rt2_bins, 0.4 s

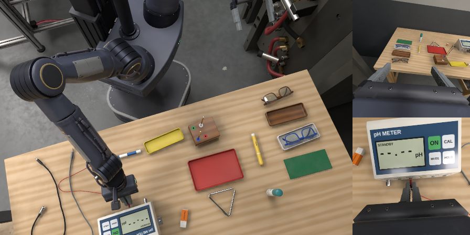R 247 -636 31, 31 -38 -87, -78 -63 0, 5. L 445 77 241, 56 -68 -47, -76 -64 2, 110. Camera 397 -542 1022, -10 25 -96, 93 37 0

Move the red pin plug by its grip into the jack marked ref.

0 128 127 128 128 128 128 254 128 128 128 128 128 128 0
